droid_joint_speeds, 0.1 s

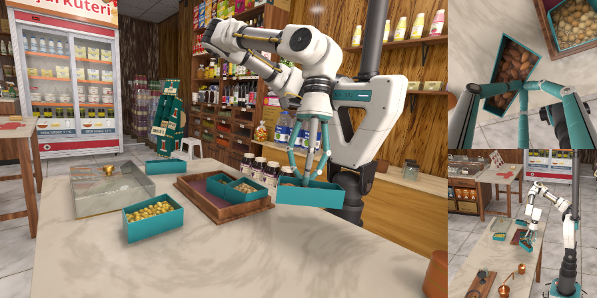R joints 121 19 -100 121 -81 70 58, 364 84 95, 16 15 -98, -72 -66 -22, 0, tips 0 -6 200, 4 6 200, -5 5 199. Torso joints 270. Base. Camera 801 405 277, -52 -82 -23, -85 53 6

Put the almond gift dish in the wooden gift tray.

[-0.23, 0.34, 0.06, -0.23, 0.18, 0.05, -1.79, 0.90, 0.000, 0.000, 0.000, 0.000, 0.000, 0.000, 0.000, 0.000, 0.000, 0.006, 0.000, 0.000, 0.00]
